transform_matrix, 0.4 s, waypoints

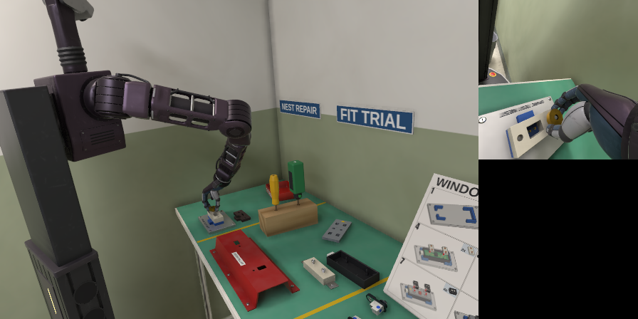R 393 -78 52, -1 0 -100, -14 99 0, 22, tips 12 22 104, 21 56 106, 5 57 105, -8 36 47, -18 35 43. Base. Camera -308 -937 549, 68 67 -28, 67 -73 -11
matrix: -0.991 -0.135 -0.010 0.393 -0.135 0.991 -0.003 -0.078 0.011 -0.002 -1.000 0.052; gripper: 0.022; thumb: 0.012 0.022 0.104; index: 0.021 0.056 0.106; middle: 0.005 0.057 0.105; ring: -0.008 0.036 0.047; little: -0.018 0.035 0.043
base: 0.000 0.000 0.000

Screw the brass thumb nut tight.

matrix: -0.926 0.378 -0.002 0.393 0.378 0.926 0.002 -0.077 0.003 0.001 -1.000 0.053; gripper: 0.007; thumb: 0.015 0.039 0.099; index: 0.019 0.046 0.102; middle: 0.005 0.048 0.102
